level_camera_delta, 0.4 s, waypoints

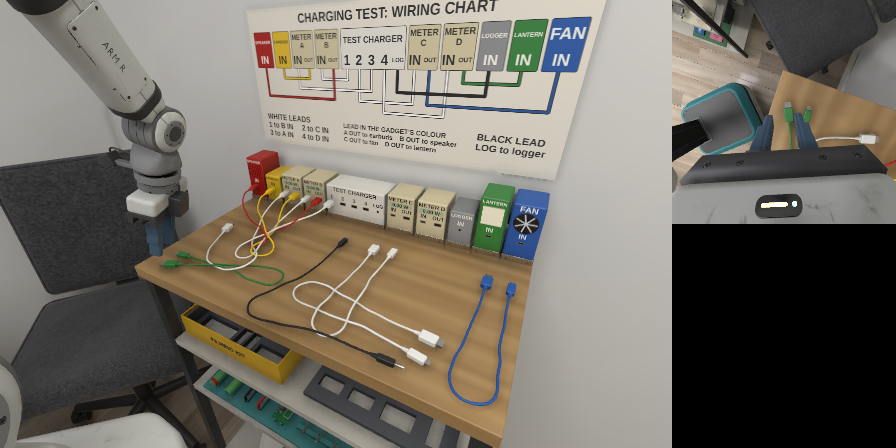R -341 339 543, -26 97 3, 11 0 99, 30. Base. Camera 398, -2 50 87, 100 5 0

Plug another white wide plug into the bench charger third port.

R504547506500499500497 B500500500
